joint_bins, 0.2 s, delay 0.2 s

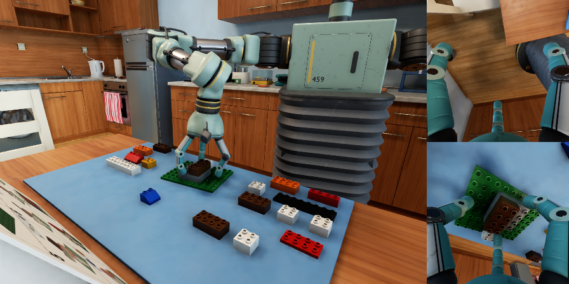R joints 95 57 -110 118 -127 98 -50, 419 -319 800, -2 -12 -99, -14 -98 12, 85, tips 0 -50 146, 44 25 146, -44 25 146. L joints 112 50 -96 95 -118 124 -87, 496 301 1010, 0 0 -100, 0 -100 0, 142, tips 0 82 147, 71 -41 147, -71 -41 147. Torso joints 274. Base. Camera 945 -98 1050, -90 -32 -31, -34 94 0

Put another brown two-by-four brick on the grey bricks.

134 121 135 117 139 136 131 151 128 128 128 128 128 128 128 128 128 128 128 128 128 128 128 128 255 128 128 128 128 128 128 128 128 128 128 128 128 128
